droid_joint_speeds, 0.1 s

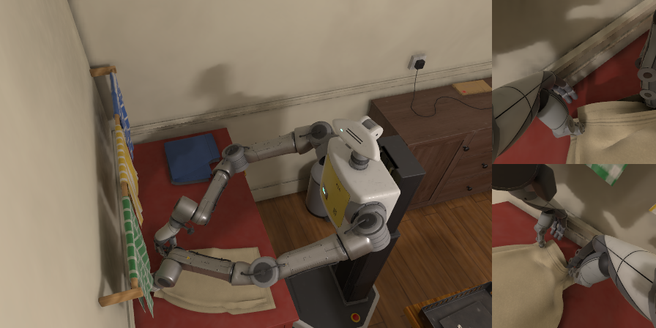R joints 63 28 -61 78 43 -63 60, 789 -31 883, -5 15 -99, 99 13 -3, 0, tips 20 55 130, 27 63 137, 7 61 136, -12 53 132. L joints 68 14 -48 38 54 -51 26, 874 77 837, -9 -18 -98, -99 16 6, 54, tips 13 -16 134, 25 -85 135, 7 -86 135, -12 -86 132. Torso joints 710. Base. Camera 672 841 2328, -15 -66 -74, -97 22 0

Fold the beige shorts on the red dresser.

[0.00, 0.00, 0.00, 0.00, 0.00, 0.00, 0.00, 1.00, 0.000, 0.000, 0.000, 0.000, 0.000, 0.000, 0.000, 0.000, 0.000, 0.000, 0.000, 0.000, 0.27, -0.29, -0.02, -0.74, 0.43, 0.09, -0.57, 0.49, 0.000, 0.000, 0.000, 0.000, 0.000, 0.000, 0.000, 0.000, 0.000, 0.000, 0.000, 0.000, 0.001, 0.000, 0.000, 0.00]
